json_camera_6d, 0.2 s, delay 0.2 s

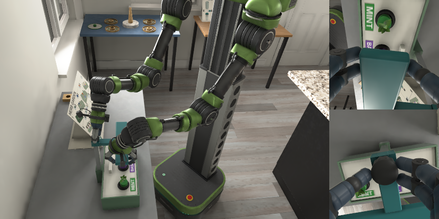R -298 117 1103, -23 75 62, -5 -65 76, 28, tips 0 -23 145, 12 22 147, -12 22 146. L -179 213 1060, -9 62 78, -99 4 -14, 50, tips 0 33 145, 12 -33 146, -12 -34 146. Base. Camera 1916, 6 -77 -64
{"right": {"position": [-0.298, 0.117, 1.103], "rotation": [-0.971, -0.145, -0.192, -0.053, -0.649, 0.759], "gripper": 0.028, "thumb": [0.000, -0.023, 0.145], "index": [0.012, 0.022, 0.147], "middle": [-0.012, 0.022, 0.146]}, "left": {"position": [-0.179, 0.213, 1.060], "rotation": [0.120, 0.786, -0.607, -0.989, 0.039, -0.144], "gripper": 0.050, "thumb": [0.000, 0.033, 0.145], "index": [0.012, -0.033, 0.146], "middle": [-0.012, -0.034, 0.146]}, "base": [0.000, 0.000, 0.000]}

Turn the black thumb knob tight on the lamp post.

{"right": {"position": [-0.300, 0.117, 1.103], "rotation": [-0.535, 0.369, -0.760, -0.829, -0.400, 0.390], "gripper": 0.028, "thumb": [0.000, -0.023, 0.144], "index": [0.012, 0.022, 0.146], "middle": [-0.012, 0.022, 0.146]}, "left": {"position": [-0.179, 0.213, 1.060], "rotation": [0.121, 0.785, -0.608, -0.989, 0.040, -0.145], "gripper": 0.035, "thumb": [0.000, 0.020, 0.142], "index": [0.012, -0.022, 0.143], "middle": [-0.012, -0.022, 0.144]}, "base": [0.000, 0.000, 0.000]}
